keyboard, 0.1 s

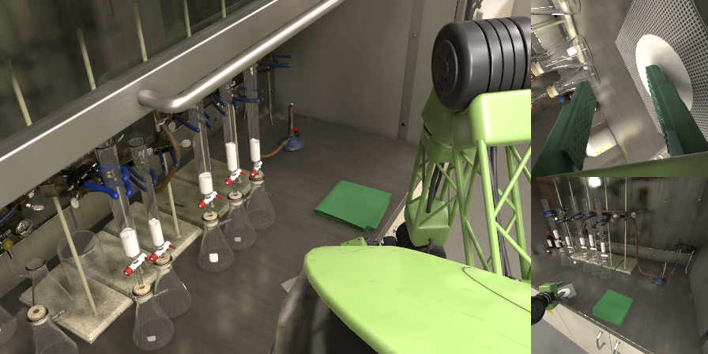R 65 890 826, -91 42 4, 42 91 -2, 48. Base. Camera 1823, -3 59 81, 100 4 0

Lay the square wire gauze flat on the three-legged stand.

> r2
